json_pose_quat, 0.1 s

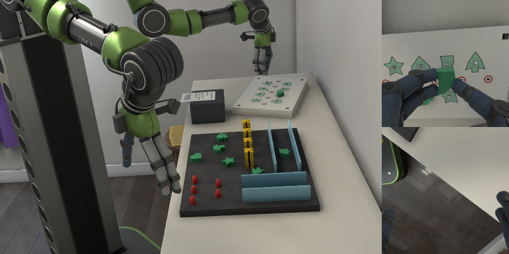R 665 -123 214, 0 0 -100, 100 0 0, 126, tips 0 -75 146, 12 74 147, -12 74 147. L 220 662 105, 0 -5 -100, -34 94 -5, 15, tips 0 16 144, 12 -17 146, -12 -16 146. Base. Camera 1334 -499 656, -73 53 -42, 63 77 -11
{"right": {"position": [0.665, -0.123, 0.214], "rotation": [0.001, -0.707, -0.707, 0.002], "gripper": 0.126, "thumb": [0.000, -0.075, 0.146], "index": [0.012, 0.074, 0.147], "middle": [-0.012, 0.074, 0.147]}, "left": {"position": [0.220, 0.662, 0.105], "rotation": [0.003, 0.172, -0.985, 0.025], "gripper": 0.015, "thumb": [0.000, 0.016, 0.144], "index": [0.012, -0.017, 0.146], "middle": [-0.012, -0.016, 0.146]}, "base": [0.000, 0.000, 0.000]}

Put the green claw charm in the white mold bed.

{"left": {"position": [0.218, 0.662, 0.066], "rotation": [0.002, 0.174, -0.984, 0.022], "gripper": 0.000, "thumb": [0.000, -0.002, 0.137], "index": [0.012, 0.001, 0.139], "middle": [-0.012, 0.000, 0.140]}}
